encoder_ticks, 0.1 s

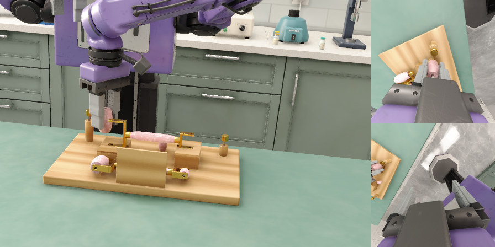R joints 147 39 79 123 105 109 -90, 290 -82 255, 0 0 -100, -72 -70 0, 94. L joints 114 20 66 87 87 92 85, 521 53 77, 0 0 -100, -80 60 0, 29. Torso joints 669. Camera 1467 230 437, -94 -1 -35, -4 100 7
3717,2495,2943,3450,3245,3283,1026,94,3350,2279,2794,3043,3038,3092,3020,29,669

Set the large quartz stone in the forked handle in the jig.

3717,2495,2944,3450,3246,3283,1027,94,3324,2223,2796,2951,3037,3103,3270,0,669
